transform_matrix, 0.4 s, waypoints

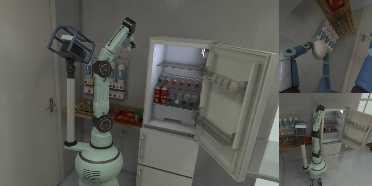R 331 -74 758, 71 20 -67, -31 95 -5, 96, tips 0 -46 146, 97 56 127, -7 7 148. Base. Camera -1281 -400 925, 94 11 -31, 14 -99 7
matrix: -0.626 -0.315 0.714 0.331 -0.244 0.948 0.205 -0.074 -0.741 -0.046 -0.670 0.758; gripper: 0.096; thumb: 0.000 -0.046 0.146; index: 0.097 0.056 0.127; middle: -0.007 0.007 0.148
base: 0.000 0.000 0.000

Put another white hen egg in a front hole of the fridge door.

matrix: -0.625 -0.314 0.714 0.331 -0.244 0.948 0.203 -0.073 -0.741 -0.047 -0.670 0.758; gripper: 0.081; thumb: 0.000 -0.036 0.145; index: 0.098 0.056 0.126; middle: -0.004 -0.003 0.144
base: -0.114 -0.021 -0.102
